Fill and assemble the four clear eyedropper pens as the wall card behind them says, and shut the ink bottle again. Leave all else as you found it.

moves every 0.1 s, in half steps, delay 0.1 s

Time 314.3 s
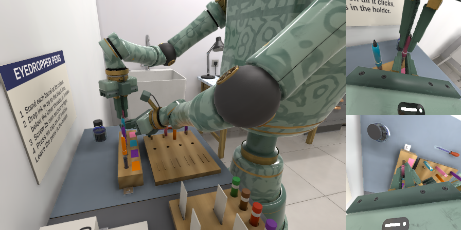C523 R457565396501600500571500571009e492519459 L455573395412534534536500593011e526522317

R498502502500490502510
R498502500500448502508
R500502500500406500500
R500500500500386500500e504506494
R500498500500382500500
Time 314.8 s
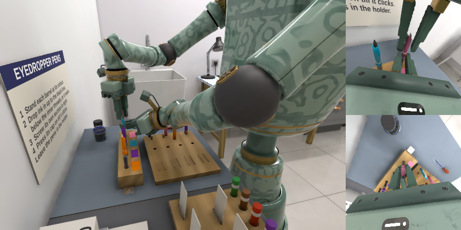C523 R457565396500600500519500598017e492520459 L455573395412534534536500593011e526522317

R500498500500380500500
R500500500500382500500
R500500500500382500500e506508494
R500500500500382500500
R498500500500382500500
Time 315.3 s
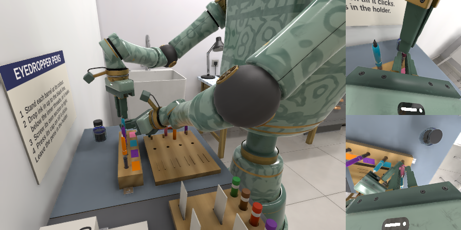C523 R457565396500600499420501560017e493521458 L455573395412534534536500593011e526521317

R498500500500382500500
R500500500500382500500e504506496
R500500500500382500500
R500500500500384500500
R500498500500382502500
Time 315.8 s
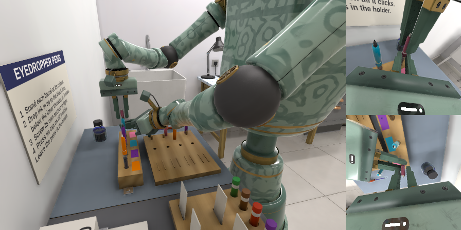C523 R457565396500600500411500454017e494522457 L455573395412534534536500593011e526522317

R500500500500382502500e506506496
R500500500500382500500
R500500500500382500500
R498500500500382500500e502506496
R498500500500382500500
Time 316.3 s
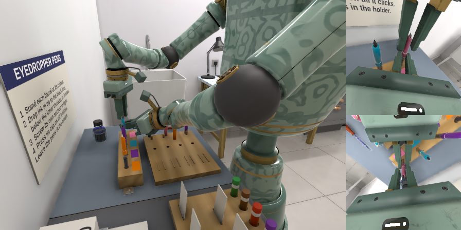C523 R457565396500600500503500400017e495523457 L455573395412534534536500593011e526521317

R500500500500382500500
R500500502500382500500e504504498
R500500502500382500500
R500500500500382500500
R500500500500392500500
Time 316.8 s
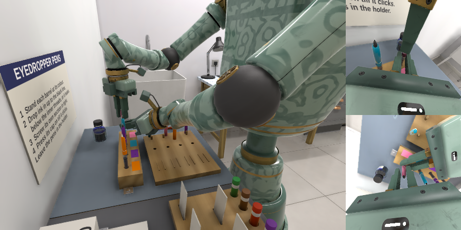C523 R457565396500600500591500459017e495524456 L455573395412534534536500593011e526522317

R500500500500432500500e504504496
R498500500500476500500
hold
hold
R500498500500550500483
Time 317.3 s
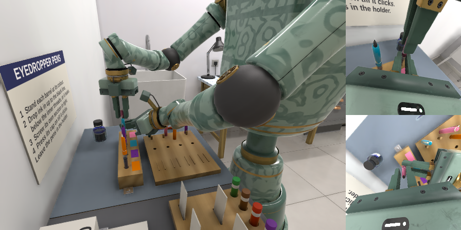C523 R457565396500600500599500489017e496524456 L455573395412534534536500593011e526521317

R500500500500600500500
R498500502500616500500 L498504500
R498500502500618502500e500502502
R498500502502620502500
R498500502502620502500
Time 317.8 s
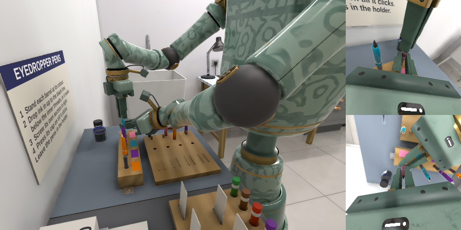C523 R457565396500600500540500409009e495523456 L455573395412534534536500593011e526522317

R498500502500618502500e500498502
R498500502500618502500
R498500502500618500500
R498500502500618500500
R498500502502618502500e500500500
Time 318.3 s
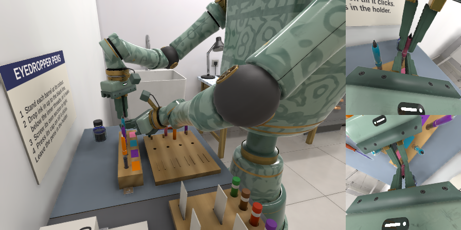C523 R457565396500600499435500424009e494522457 L455573395412534534536500593011e526521317

R498500502502618502500
R498500502500618500500
R498500502500620500500
R498500502500618502500e500500502
R498500502500618502500
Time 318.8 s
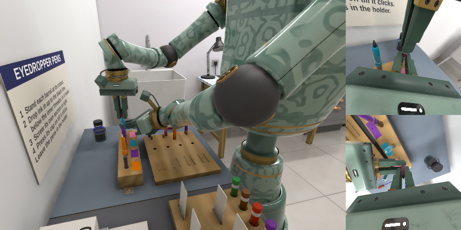C523 R457565396500600500403500525009e493522457 L455573395412534534536500593011e526521317

R498502502500618502500
R500502502500616500500
R500502502500616500500e500500502
R500502502500618500500
R500502502502620502500
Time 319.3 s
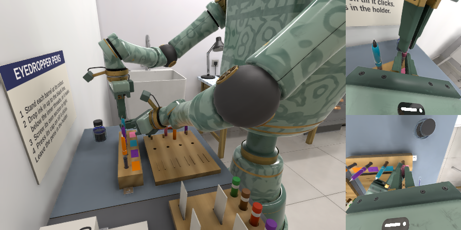C523 R457565396501600500469500595009e493521458 L455573395412534534536500593011e526522317

R500502502502618500500e498498502
R500502502500618500500
R500502502500610502500
R500502502500570502500
hold
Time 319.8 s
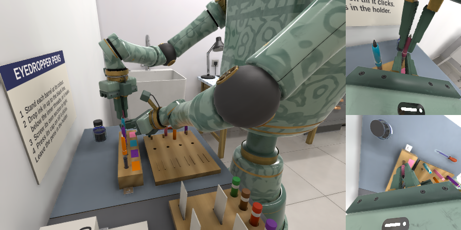C523 R457565396500600500569500572009e492519459 L455573395412534534536500593011e526522317

hold
hold
R498502500500450500510e504506494
R498500500500400500508
R500500500500382500500
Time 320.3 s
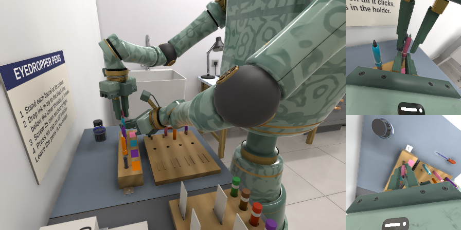C523 R457565396500600500540500591017e492520458 L455573395412534534536500593011e526522317

R500500500500382500500e504506496
R500500500500384500500
R500500500500382500500
R498498500500380500500e504504496
R498498500500382500500
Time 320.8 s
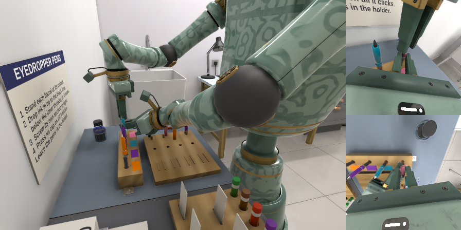C523 R457565396500600500435500576017e493521458 L455573395412534534536500593011e526522317

R500500500500384500500
R500502500500382500500
R500500500500380500500e504506496
R500500502502380500500
R500500500500382500500
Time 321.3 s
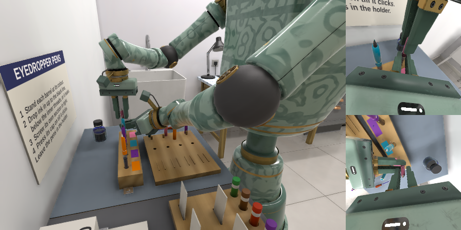C523 R457565396500600500403500474017e494522457 L455573395412534534536500593011e526522317

R498498500500384500500e504504496
R498500500500382500500
R500500500500382500500
R500500500500382500500
R500500500500382500500e504506496
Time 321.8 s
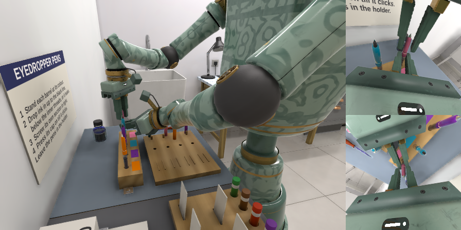C523 R457565396500600500470500405017e494523457 L455573395412534534536500593011e526521317

R500500500500384500500
R500500500500382500500
R500500500500382500500e502504498
R500500500500382500500
R500500500500382498500
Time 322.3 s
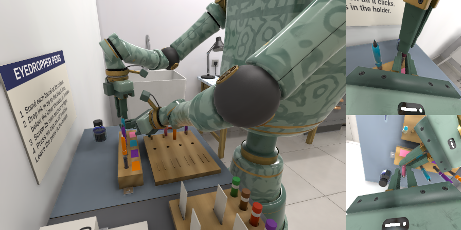C523 R457565396500600500580500440017e495524456 L455573395412534534536500593011e526522317

R498498502500390498500e502502496
R498500500500430500500
R500500500500476500500
hold
hold
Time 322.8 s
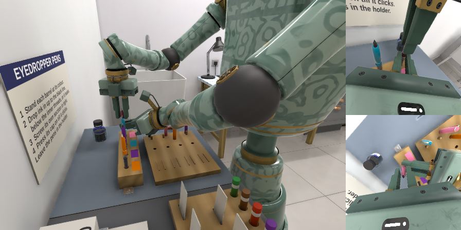C523 R457565396500600500599500489017e495524456 L455573395412534534536500593011e526522317

R500500500500550500483
R500502500500600500500
R500502502500616500500e500500502
R498502502500616502500
R498502502500616502500
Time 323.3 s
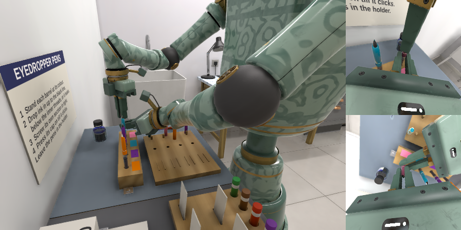C523 R457565396500600500560499420009e495523456 L455573395412534534536500593011e526522317

R498502502500618500500
R498502502500618500500e500500502
R498502502502618502500
R500502502502616502500
R500502502500618500500e500500502
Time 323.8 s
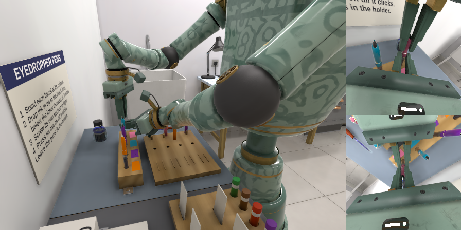C523 R457565396500600500455500410009e494523457 L455573395412534534536500593011e526522317

R500502502500618500500
R500502502500616500500
R500502502500616502500e500500502
R500502502502618500500
R500502502500618500500
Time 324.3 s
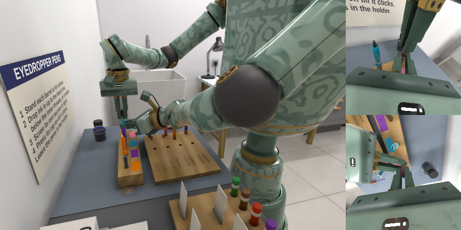C523 R457565396500600500400500501009e494522457 L455573395412534534536501593011e526522317

R500502502500616500500e500500502
R500502502500618500500
R500502500500618502500
R500502500500618502500e500500502
R500502500500616500500
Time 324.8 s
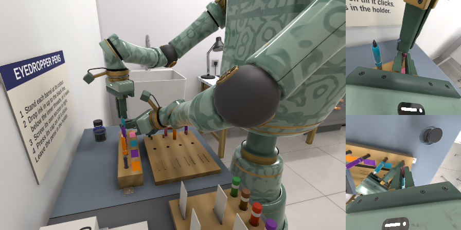C523 R457565396500600500457500590009e493521458 L455573395412534534536500593011e526522317

R500502500500616500500
R498502502500620500500e500498502
R498502502500618500500
R498502502500610500500
R500502500500568500500
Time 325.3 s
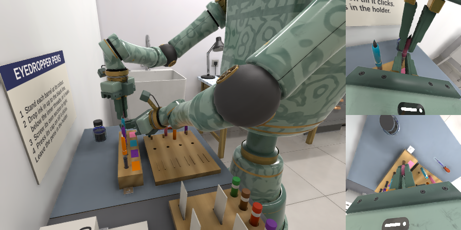C523 R457565396500600500559500581009e492520458 L455573395412534534536500593011e526521317

R500502500500524500500
hold
hold
L500500500500500500500
hold
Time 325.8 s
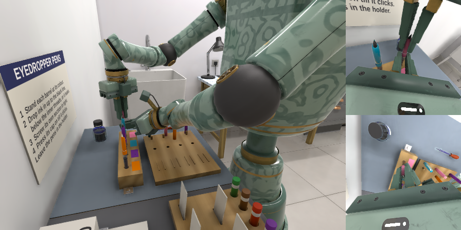C523 R457565396500600500567500574009e492520458 L455573395413534535537500593011e526521317

hold
hold
R500502500500500500511 L500500500500498500515
hold
hold
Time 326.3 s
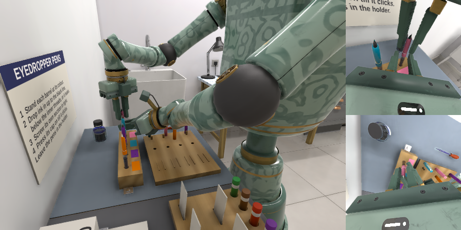C523 R457566396501600500568499574020e492520458 L455573395413534534536500593026e526521317

hold
R502488498 L508496496
R502466500 L527492489
R502446500 L541486480
R506436500 L546480468
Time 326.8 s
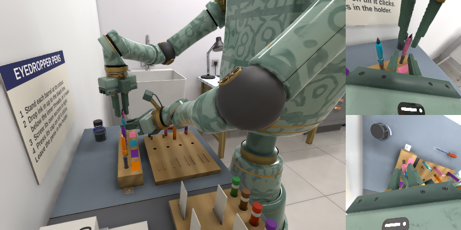C523 R457559396500600500567500574020e490516459 L460572393412534534536500593026e528522312

R524450503500492500500 L544478454502502502500
R558482505500472500500 L541476436502506504500
R586510508500456500500 L540472422502508504500
R600524511500450500500e518516535 L538470418502508504500e536460412
R602528511500450498500e521520531 L536474426502508506500e536460424
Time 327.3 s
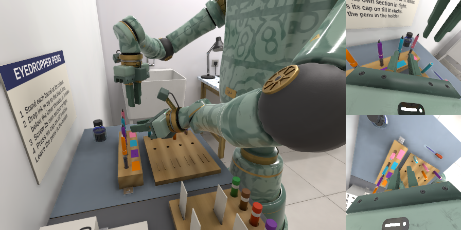C523 R474555398499600500544501590020e490516467 L472565375413532538541500591026e537516292

R604530511500450498500e527530523 L527480439502506504500
R602532511502450498500e531534516 L518486459502504502500
R596532511502450498500e531534512 L509492480
R578536510500454498500e534536510
R544544506500464500500e538538506
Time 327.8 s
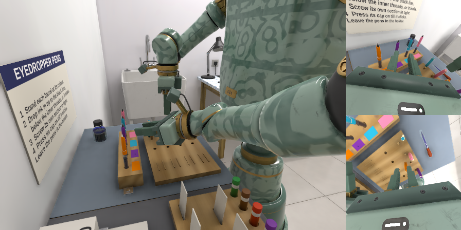C523 R499564401500600500499500600020e499524472 L476561365414530542544500590026e542511282

R514542503500476500500e534532502
R502524500500488498500
hold
hold
hold
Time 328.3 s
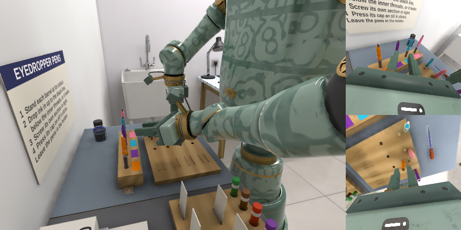C523 R501570401500600500488500599020e503529472 L476561365414530542544500590026e542511282

hold
hold
hold
hold
R500498498
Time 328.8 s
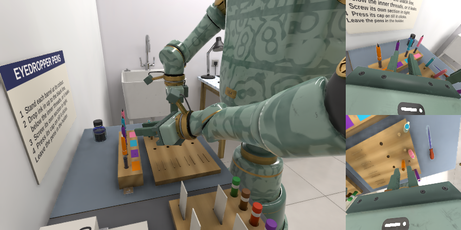C523 R501570401500600500488500599020e503529472 L476562365414530542544500590026e542511282

hold
hold
hold
hold
hold
